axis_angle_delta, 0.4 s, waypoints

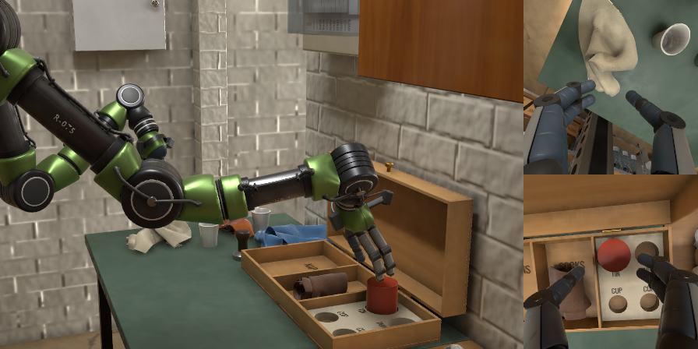R 757 -297 118, 38 0 -92, 0 -100 0, 74, tips 0 -46 145, 12 45 147, -12 44 147. L 461 308 147, 0 -1 -100, 53 -85 1, 43, tips 0 30 146, 12 -29 146, -12 -29 147. Base. Camera 109 -1396 586, 35 91 -23, 93 -36 0

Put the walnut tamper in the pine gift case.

right position: 0.0 0.0 0.3; rotation: 0.20 0.81 0.55 0.1; gripper: 7.4; thumb: 0.0 0.0 0.0; index: 0.0 0.0 0.0; middle: 0.0 0.0 0.0
left position: 0.1 0.0 0.0; gripper: 4.2; thumb: 0.0 0.1 0.0; index: 0.0 0.0 0.0
base: 0.0 0.0 0.0
